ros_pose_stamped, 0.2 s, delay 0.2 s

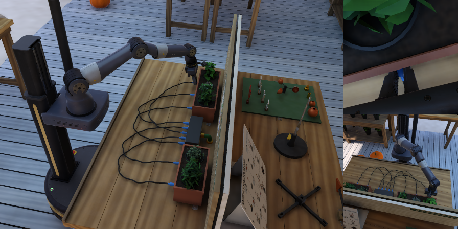R 636 417 42, 25 -1 -97, 0 -100 2, 12. Base. Camera 780 -1211 1222, -13 73 -67, 98 20 3
pose: {position: {x: 0.6356, y: 0.4171, z: 0.0422}, orientation: {x: 0.992, y: 0.003, z: 0.124, w: 0.008}}
gripper: {position: 0.0123}
base: {forward: 0.0000, left: 0.0000, turn_left: 0.000}

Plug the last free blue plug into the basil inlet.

pose: {position: {x: 0.6506, y: 0.4175, z: 0.0432}, orientation: {x: 0.989, y: 0.006, z: 0.147, w: 0.002}}
gripper: {position: 0.0004}
base: {forward: 0.0003, left: 0.0001, turn_left: -0.001}
